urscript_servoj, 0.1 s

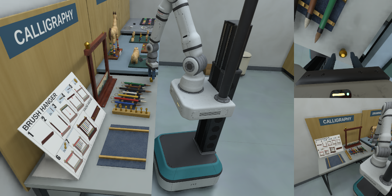R joints 52 22 140 0 19 -69, 266 -265 46, 0 1 -100, 29 -96 -1, 48. Torso joints 442. Base. Camera 507 957 687, -14 -82 -56, -99 16 2
servoj([0.9107, 0.3839, 2.4385, 0.0033, 0.3262, -1.2123])
rq_move(145)
set_torso([0.442])
set_base([0.000, 0.000, 0.0000])

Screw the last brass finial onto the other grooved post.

servoj([0.9114, 0.4319, 2.4417, 0.0033, 0.2736, -1.2128])
set_base([0.000, 0.000, 0.0001])
